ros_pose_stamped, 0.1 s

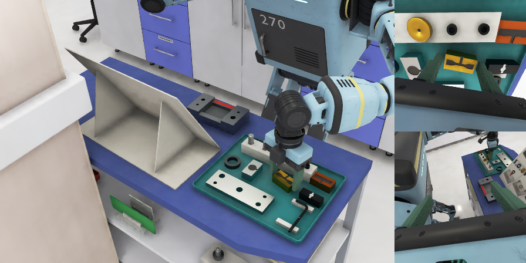R 261 -233 350, 8 88 -46, 100 -8 3, 110. L 551 280 29, 1 0 -100, 20 98 0, 65. Base. Camera 1270 663 839, -57 -53 -63, -65 76 -6
right_pose: {position: {x: 0.2614, y: -0.2330, z: 0.3497}, orientation: {x: -0.624, y: -0.585, z: -0.388, w: 0.343}}
right_gripper: {position: 0.1100}
left_pose: {position: {x: 0.5513, y: 0.2805, z: 0.0294}, orientation: {x: 0.101, y: 0.995, z: 0.001, w: 0.007}}
left_gripper: {position: 0.0653}
base: {forward: 0.0000, left: 0.0000, turn_left: 0.000}

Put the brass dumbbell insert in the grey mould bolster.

right_pose: {position: {x: 0.2615, y: -0.2331, z: 0.3496}, orientation: {x: -0.624, y: -0.584, z: -0.388, w: 0.343}}
left_pose: {position: {x: 0.5524, y: 0.2804, z: 0.0293}, orientation: {x: 0.101, y: 0.995, z: 0.001, w: 0.007}}
left_gripper: {position: 0.0443}
base: {forward: 0.0001, left: 0.0000, turn_left: 0.000}
